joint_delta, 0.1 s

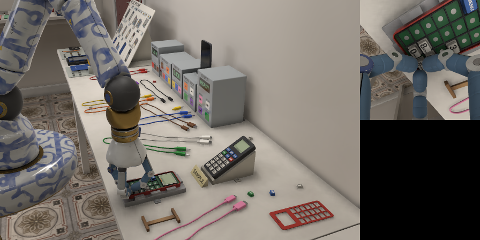R joints 4 24 -47 123 25 42 -8, 324 -259 29, -1 -1 -100, 52 -86 0, 8, tips 0 -12 133, 10 6 133, -11 6 133. Torso joints 458. Base. Camera 188 -949 567, 32 83 -45, 93 -36 0

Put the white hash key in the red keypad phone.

R500500500500500500500492t500503497i494497497m505497497
